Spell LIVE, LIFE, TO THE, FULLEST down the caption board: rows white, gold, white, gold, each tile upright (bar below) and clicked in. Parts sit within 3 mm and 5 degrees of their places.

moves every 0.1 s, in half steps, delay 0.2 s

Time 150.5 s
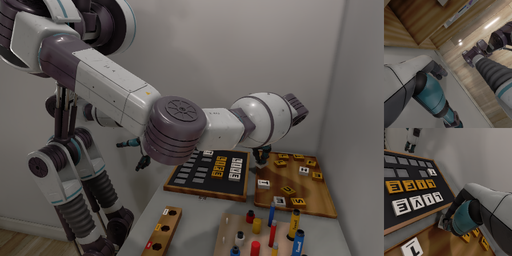C522 R564623481510599503455502589000t520548653i524578655m509556578e491555386 L426653541427563527438422513119t521514652i530370654m506370654e345598569

R439500532487410499500e541462566
R438502533487410499500e539462567
R439498532487412499500e533466564
R439500532485412499500e528474566
R438502533485412499500e525476565
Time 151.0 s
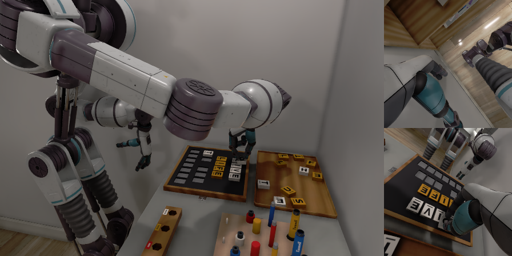C522 R548623489511599502404510527000t520548653i524578655m509556578e500548401 L427653541427563527438422513119t521514652i530370654m506370654e345598569

R439498532485412499500e525472563
R438500533485412499500e525458565
R437500531483412500500
R441498529483414500500e506502554
R444502528486420501500e491548538
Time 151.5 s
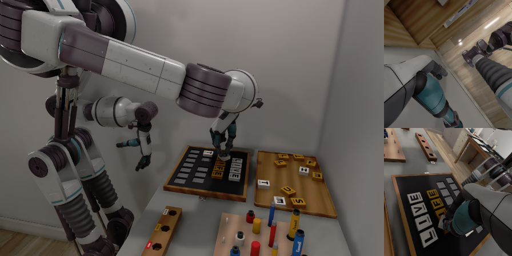C522 R532623497512599499415510448000t520548653i524578655m509556578e507540416 L426653541427563527438422513119t521514652i530370654m506370654e345598569

R451502523487430501500e493540531
R462500519491446499500
R473500515493460498500
R483500511494474500500
R490502506496486501500
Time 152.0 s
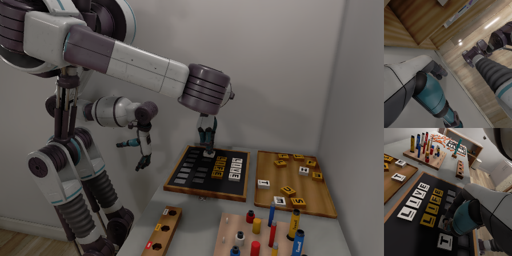C522 R518623504514599497468501405000t520548653i524578655m509556578e507543426 L426653541427563527438422513119t521514652i530370654m506370654e345598569

R496508501
R500510500
R500508500
hold
hold
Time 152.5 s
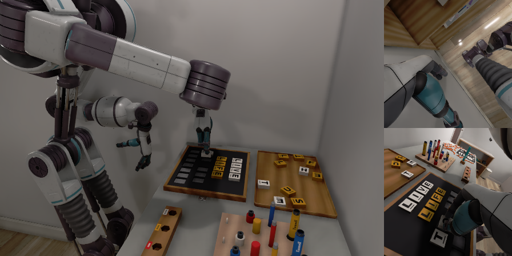C522 R516624505514599496481498402000t520548653i524578655m509556578e508542429 L426653541427563527438422513119t521514652i530370654m506370654e345598569

R501500497500512500500
R502502495500522500500
R502504495500516500500e497504499
R501504497
R500504500
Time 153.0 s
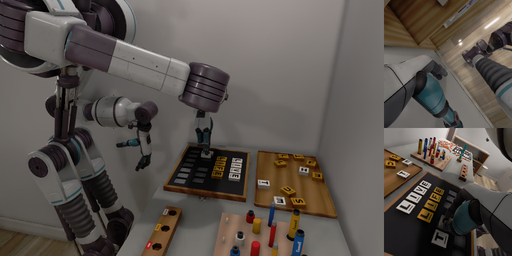C522 R516624505513599495473498404000t520548653i524578655m509556578e507544429 L426653541427563527438422513119t521514652i530370654m506370654e345598569

R498510501
hold
hold
hold
R502502499
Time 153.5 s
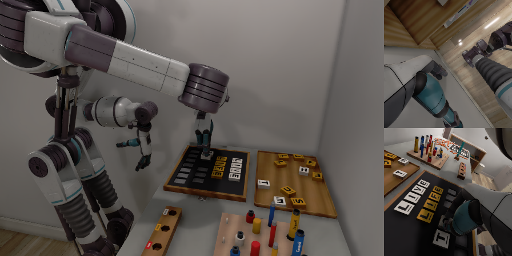C522 R516626504513599494471498404000t520548653i524578655m509556578e507544429 L426653541427563527438422513119t521514652i530370654m506370654e345598569

R502506499
R502508499
R500510500e495516498
R500510500
R500512500
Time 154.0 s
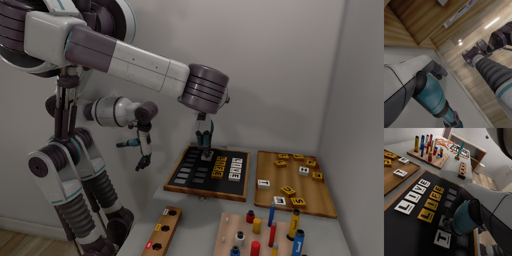C522 R517627504513599494471498404000t520548653i524578655m509556578e507544429 L426653541427563527438422513119t521514652i530370654m506370654e345598569

R500514500
R500520500e493520498
R500526500
R502532499
R502532499
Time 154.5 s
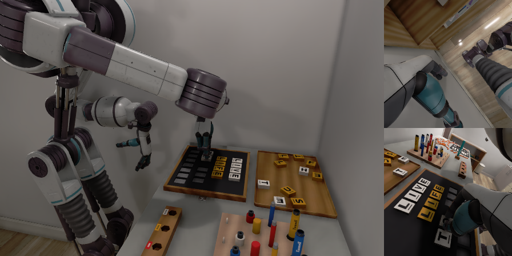C522 R516629504514599494470498404000t520548653i524578655m509556578e506547429 L426653541427563527438422513119t521514652i530370654m506370654e345598569

hold
R502522499
R502514499
R502506499
R502500499
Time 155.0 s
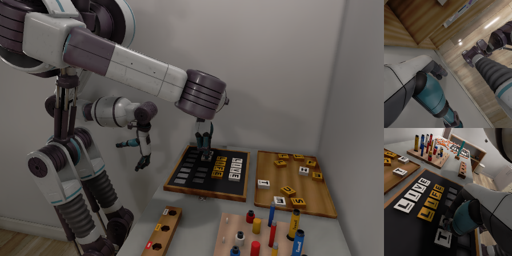C522 R516629504514599494471498404000t520548653i524578655m509556578e506548429 L426653541427563527438422513119t521514652i530370654m506370654e345598569

Re502490499
hold
hold
hold
R503498501
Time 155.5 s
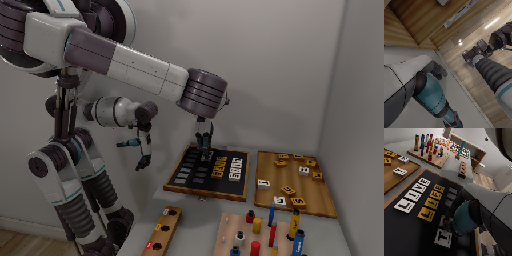C522 R516629504514599494471498404000t520548653i524578655m509556578e506547429 L426653541427563527438422513119t521514652i530370654m506370654e345598569

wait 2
R500500500
Rt503509497i501487496m500499503
Rt502499499i500494498m500498509
Rt502493501i500497500m500499509
R501492502t502489501i499501500
R503484501500502500500t501488501i499504500m500500503e506486498
R510480492502510499500m500500503e505484490
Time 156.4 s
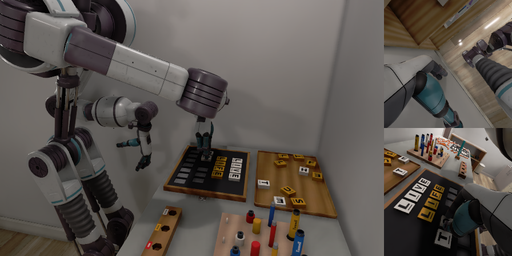C522 R516629504514599494471498404000t521546652i523578655m509554586e506547429 L427653541427563527438422513119t521514652i530370654m506370654e345598569

R522482479503520501500t500497500e502490478
R543486462503534503500m499500503e499498464
R557492448503548503500e501486459
R571496434503560503500i500499500m500500502e509454456
R581498428503566503500e513430461
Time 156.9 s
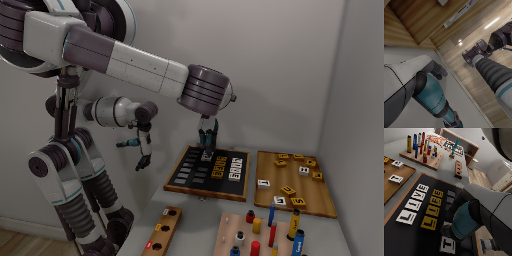C522 R521624500512599494457500410013t521535653i523582655m509554591e507544424 L426653541427563527438422513119t521514652i530370654m506370654e345598569

R585500426503570503500e506448461
R585498426503570503500e497482458
R584500424503570501500e491508461
R584502423502568499500e491512467
R578502429500564500500e491512478
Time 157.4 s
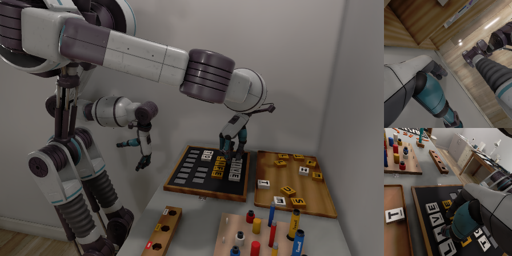C522 R542623481505599491413500452012t521535653i523581655m509554593e508534414 L426653541427563527438422513119t521514652i530370654m506370654e345598569

R569504439500558500500e495512487
R554508451497546499500
R541510463497534499500
R525514477499520498500
R514518486499512498500
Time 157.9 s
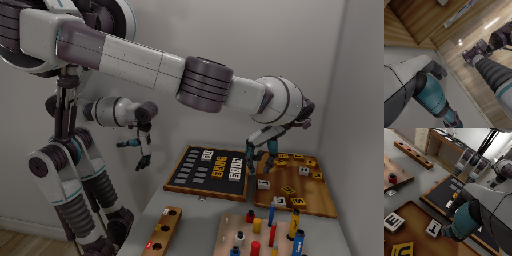C522 R562624463499599489400499506012t521535653i523581655m509554593e506537409 L426653541427563527438422513119t521514652i530370654m506370654e345598569

R507514495
hold
hold
hold
R492504497
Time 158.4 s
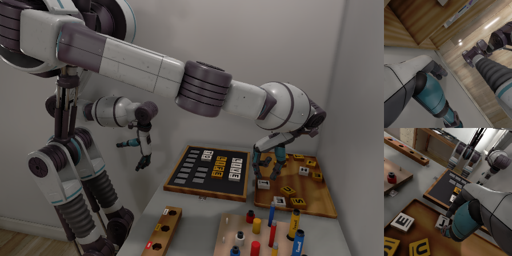C522 R566627460498599489402500518012t521535653i523581655m509554593e506539410 L426653541427563527438422513119t521514652i530370654m506370654e345598569

R488510492
R490512491
R496512495
R498510501
R499510503
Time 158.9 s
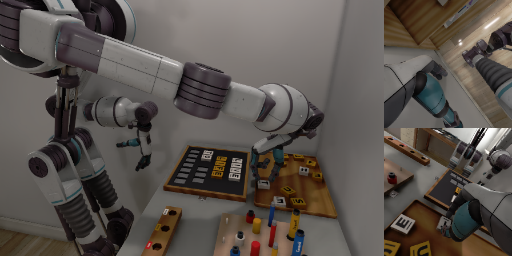C522 R564629458498599489402500517012t521535653i523581655m509554593e505540408 L426653541427563527438422513119t521514652i530370654m506370654e345598569

hold
R500502500
Rt500503500i500498500
Rt500506500i501495500
Ri501494500
R500502500t500506500i501494500
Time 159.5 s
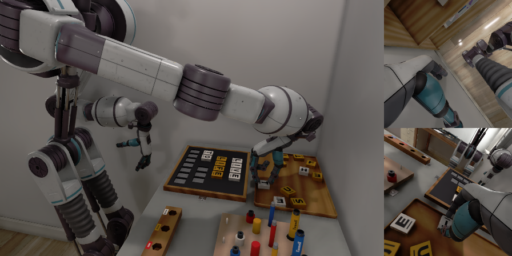C522 R564631459498599489402500517012t521535653i523581655m509554593e505541408 L426653541427563527438422513119t521514652i530370654m506370654e345598569

Rt500505500i501494500
Rt500504499i500496499
Rt500510497i501490497m500500497
Rt501516494i502485494m500499496
Rt502518494i503483494m500500496
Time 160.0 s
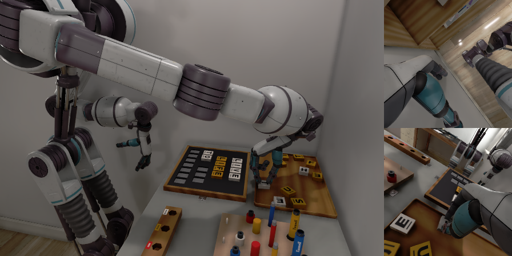C522 R564630459498599489402500517005t521540654i524576656m509554593e505541409 L426653541427563527438422513119t521514652i530370654m506370654e345598569

Rm500500496
Rm500500496
Rm500500496
hold
R500502500m500500496
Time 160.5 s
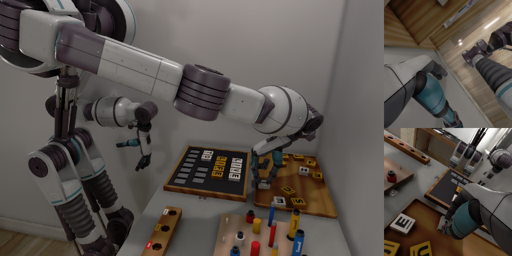C522 R564630459498599489402500517005t521540654i524576655m509554586e505541409 L426653541427563527438422513119t521514652i530370654m506370654e345598569

R500494500
R500486500m500500496
R502474499e502480489
R498470501m500501498e503478486
R485472506e498482479
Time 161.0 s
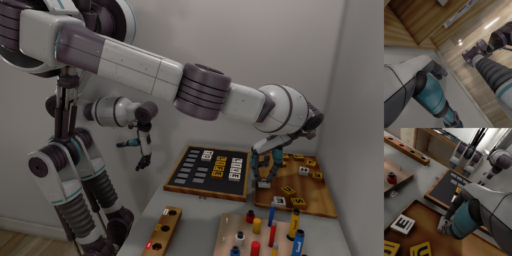C522 R564628459498599489402500517005t521540654i524576655m509554580e505541408 L427653541427563527438422513119t521514652i530370654m506370654e345598569

R469480514500502500500
R447486525498504501500
R426492535498506501500
R406496545499506503500e483506455
R394496552499508503500e485506461
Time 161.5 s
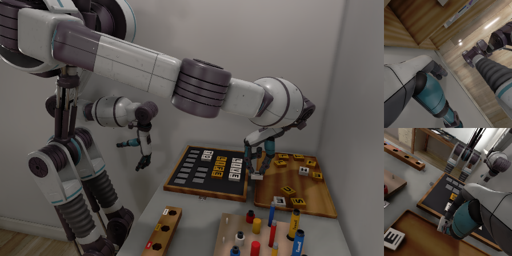C522 R555623463498599488402501519005t521540654i524576655m509555579e504537401 L426653541427563527438422513119t521514652i530370654m506370654e345598569

R389498556499508503500e483512468
R390500553499508503500e484516474
R399500550499508503500e486516482
R410502544500508504500e490516487
R428506535501506504500
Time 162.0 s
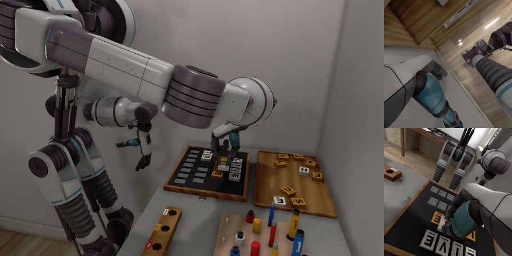C522 R527622476498599486403502525005t521540654i524576655m509555579e500539391 L426653541427563527438422513119t521514652i530370654m506370654e345598569

R444508528501504502500
R464510518
R480514510501502502500
R491514504
R498514501
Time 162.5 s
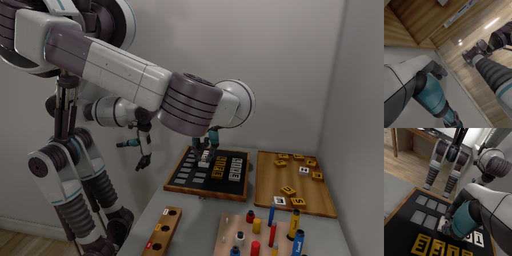C522 R511624484496599485404501529005t521540654i524576655m509555579e498543390 L426653541427563527438422513119t521514652i530370654m506370654e345598569

hold
R500504500
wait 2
R500502500
R500506500500498500500
R499508503
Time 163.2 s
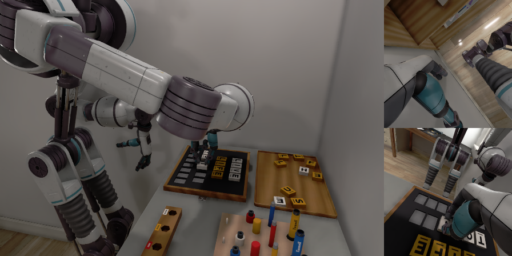C522 R511626484496599486405500530005t521540654i524576655m509555579e497545390 L426653541427563527438422513119t521514652i530370654m506370654e345598569

R499510503
R500510500
R502510499
R502518499e500502504
R500526500
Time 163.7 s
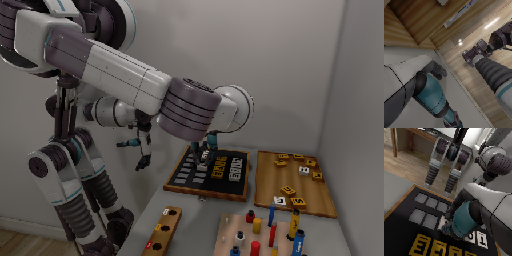C522 R510628484496599485404500529005t521540654i524576655m509555579e497546391 L426653541427563527438422513119t521514652i530370654m506370654e345598569

R500524500
R500528500
R502530499
hold
R501522497
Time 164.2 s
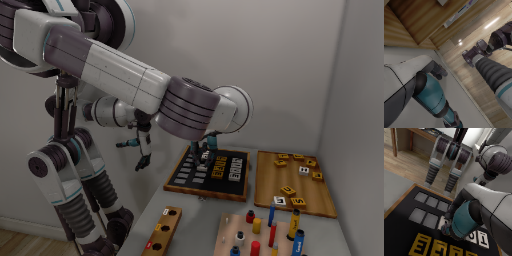C522 R510629484496599485404500529006t522538654i525574655m509555579e497546391 L426653541427563527438422513119t521514652i530370654m506370654e345598569

R501512497
R502506499
R502500499
R502498499
hold
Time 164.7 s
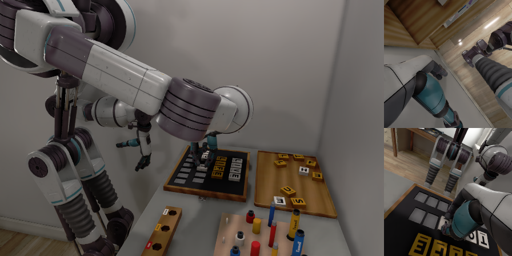C522 R510629484496599485404500529006t522538654i525575655m509555579e497546391 L426653541427563527438422513119t521514652i530370654m506370654e345598569

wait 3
R500500500t502516495i502485495m500500501
R500502500t501509497i501493497m500500502
Rt500500499i499502499m500499507
R500500500i499501500m500499512
R498492501t500496500i499504500
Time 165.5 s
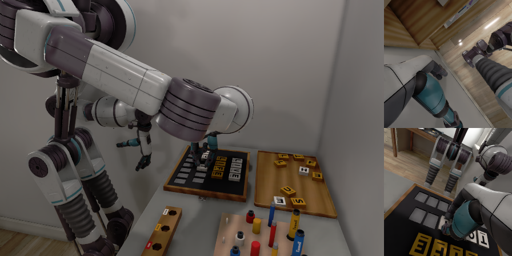C522 R511629484496599485404500529006t521539653i524576655m509555581e497546391 L427653541427563527438422513119t521514652i530370654m506370654e345598569

R502484499500502500500t500495500i499505500
R514480499500508500500m500501503e504486494
R533482498502516499500t500499500i500502500e503486492
R559488497501528497500e498492490
R584492495503540497500e496496491
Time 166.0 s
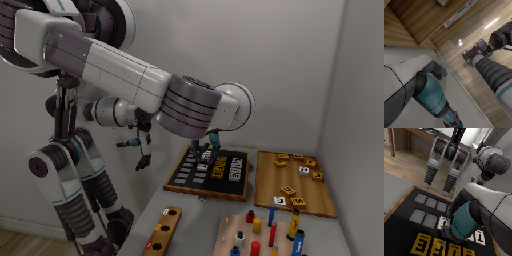C522 R513625484496599486406501533013t521534653i523581655m509554593e498545390 L426653541427563527438422513119t521514652i530370654m506370654e345598569

R606494496502552495500e496498491
R617498493502558495500e498502494
R624500493504560494500e497504499
R626502492504562494500e500504504
R624502493505562496500e504502509
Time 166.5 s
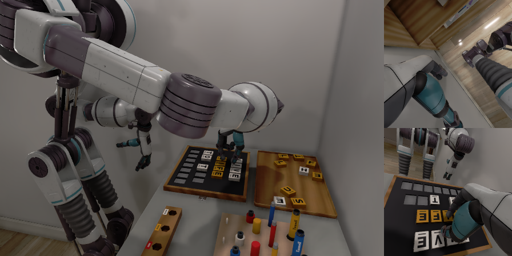C522 R539624483493599490428502570013t521535653i523581655m509555593e497543389 L426653541427563527438422513119t521514652i530370654m506370654e345598569

R623502495503560497500e507504517
R624502495503560497500e509502522
R624500495503562497500e511500528
R624502493501562497500e514498535
R623502495501560497500e515498544
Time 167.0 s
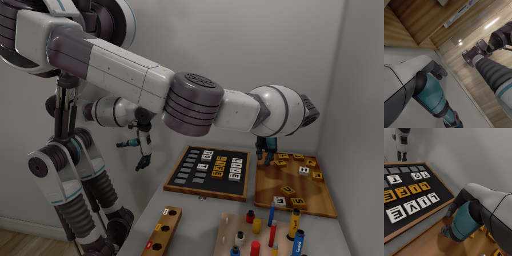C522 R572624482491600497477501597013t521535653i523581655m509555593e499544394 L426653541427563527438422513119t521514652i530370654m506370654e345598569

R614504496501556497500e517498549
R601504495499550498500e516496552
R582508496499542498500e513498551
R563512497499532498500e509500546
R540518499499520498500
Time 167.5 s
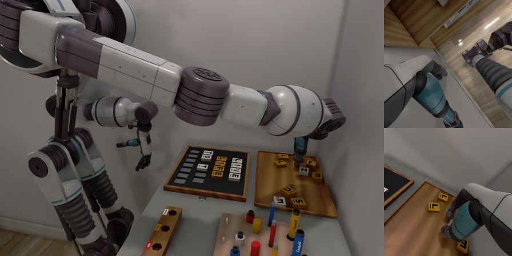C522 R602624480489599502528501596013t521535653i523581655m509555593e504543408 L427653541427563527438422513119t521514652i530370654m506370654e345598569

R524520501499512498500
R511514500
hold
hold
hold
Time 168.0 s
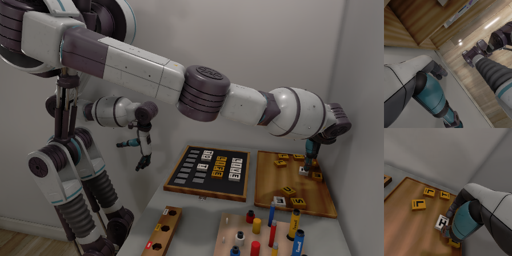C522 R610627480490599504541501591013t521535653i523581655m509555593e506544418 L427653541427563527438422513119t521514652i530370654m506370654e345598569

R495506510
R492512518499500498500
R493514516
R498512505
R498510501
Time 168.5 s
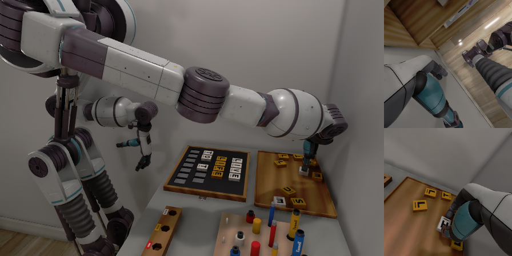C522 R609629482491600503541501591013t521535653i523581655m509555593e505545417 L426653541427563527438422513119t521514652i530370654m506370654e345598569

R500512500
hold
hold
R498502501
Rt500503500i500498500
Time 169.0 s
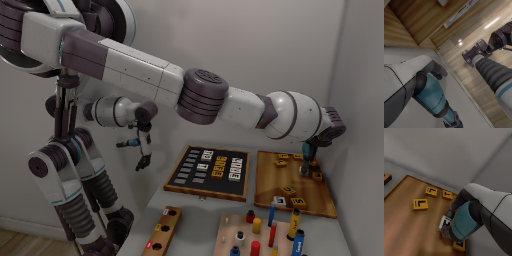C522 R609631483491600503541501591013t521535653i523581655m509555593e505546418 L426653541427563527438422513119t521514652i530370654m506370654e345598569

Rt500506500i500494500
Rt500509500i501491500
Rt500503499i500497499
Rt501509498i501491498m500500497
Rt501515496i502486496m500499496
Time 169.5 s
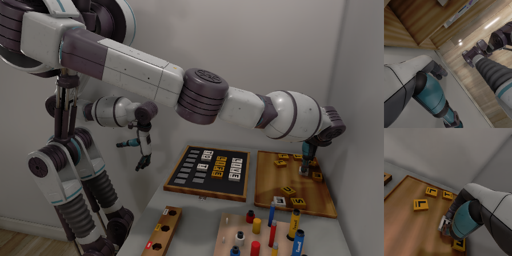C522 R609631483491600503541501591006t521540653i523577655m509555593e505546418 L426653541427563527438422513119t521514652i530370654m506370654e345598569

Rt502517495i503484495m500499496
Rm500500496
Rm500500496
Rm500500496
Rm500500496
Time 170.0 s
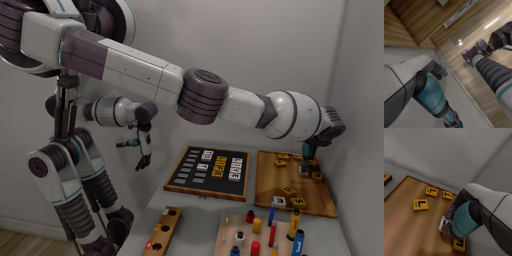C522 R609631483491600503541500591005t521540653i524576655m509554588e505546418 L426653541427563527438422513119t521514652i530370654m506370654e345598569

R499500498
R499492498m500500496
R502482499
R502470499m500501497
R491468499500494500500
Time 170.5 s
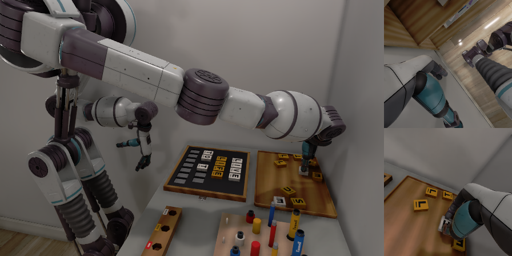C522 R608630483491600503541501591005t521540653i525576655m509554582e505546417 L426653541427563527438422513119t521514652i530370654m506370654e345598569

R476474499500488500500e499484464
R452482497500478500500e493490449
R427488494499464498500e484498437
R405492492499452498500e478502433
R385496491500444500500e477504434
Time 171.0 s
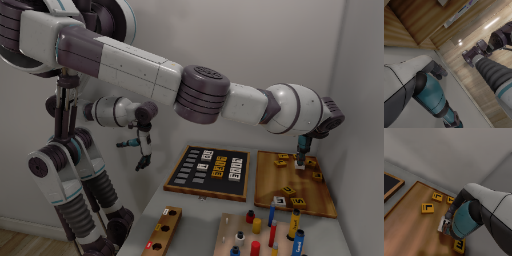C522 R601623482492600501529501596006t521540653i525576655m509555580e505543409 L426653541427563527438422513119t521514652i530370654m506370654e345598569

R375498488501440502500e476506438
R373498489499438503500e478504449
R374500491499438503500e482502460
R372502492498438505500e485502467
R372502492498438505500e487500473
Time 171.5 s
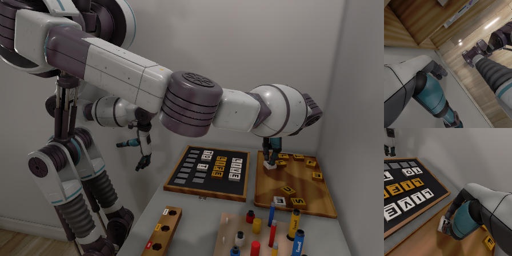C522 R570622479494600496477502597006t521540653i525576655m509555580e498543390 L426653541427563527438422513119t521514652i530370654m506370654e345598569

R372502492498438505500e489500478
R374500491496438506500e492496484
R374502491497438508500e496498491
R381502491497440508500e498498494
R389500491497446508500e499498498
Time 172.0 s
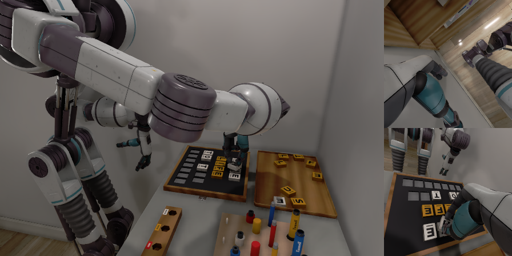C522 R536622476496600491428503569006t521540653i525576655m509555580e494542381 L426653541427563527438422513119t521514652i530370654m506370654e345598569

R405500494497454508500e503500503
R428506496497464508500e505504507
R449510496496474506500e504506509
R470508499497484503500e501504508
R483512500499492503500e500506506
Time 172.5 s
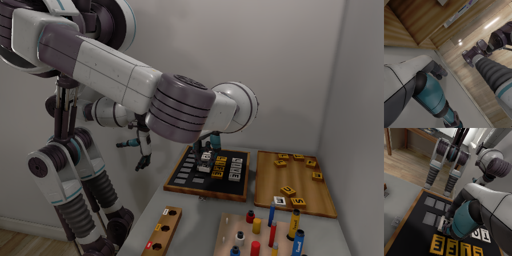C522 R511623474496599487406501533006t521540653i525576655m509555580e494542380 L426653541427563527438422513119t521514652i530370654m506370654e345598569

R494516500e500508504
R500512500
hold
hold
hold
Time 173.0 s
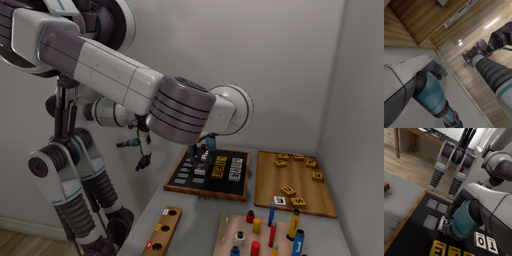C522 R508626474496599486404500528006t521540653i525576655m509555580e494543381 L426653541427563527438422513119t521514652i530370654m506370654e345598569

R500504500
R500506500500502500500
R500510500
R500510500
R500510500
R500510500
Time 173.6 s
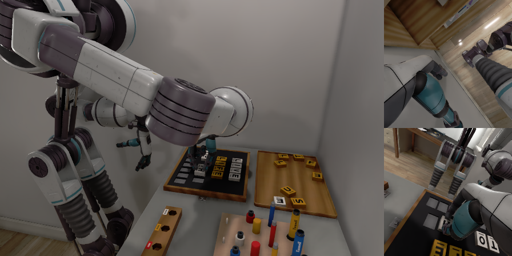C522 R508628474495599486404500529006t521540653i525576655m509555580e493544381 L426653541427563527438422513119t521514652i530370654m506370654e345598569

R500514500
R500520500
R500526500
R500532500
hold
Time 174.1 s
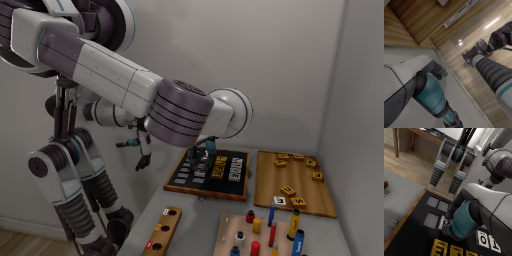C522 R508629474496599486404500529006t521539653i525576655m509555580e493545382 L426653541427563527438422513119t521514652i530370654m506370654e345598569

hold
R501522497
R501512497
R502506499
R502500499e502494499
